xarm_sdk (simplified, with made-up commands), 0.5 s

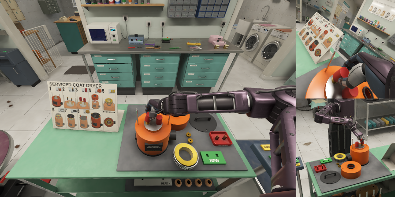R 490 -45 234, 5 26 -96, 96 25 11, 22, tips 12 21 104, 19 56 105, 4 54 105, -8 36 47, -18 35 42. Base. Camera 134 -9 652, 75 -6 -66, -8 -100 0
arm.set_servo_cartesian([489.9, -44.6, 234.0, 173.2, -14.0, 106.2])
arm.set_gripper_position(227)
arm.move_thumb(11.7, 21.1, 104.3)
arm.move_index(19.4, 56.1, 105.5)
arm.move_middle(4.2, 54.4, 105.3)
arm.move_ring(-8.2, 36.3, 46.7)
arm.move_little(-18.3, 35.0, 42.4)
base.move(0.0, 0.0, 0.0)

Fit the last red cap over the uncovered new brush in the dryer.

arm.set_servo_cartesian([490.7, -38.0, 229.3, 177.2, -2.9, 105.6])
arm.set_gripper_position(73)
arm.move_thumb(14.2, 43.9, 96.8)
arm.move_index(17.9, 43.5, 101.5)
arm.move_middle(4.4, 43.2, 100.9)
arm.move_ring(-8.3, 36.0, 46.9)
arm.move_little(-17.9, 34.6, 42.7)
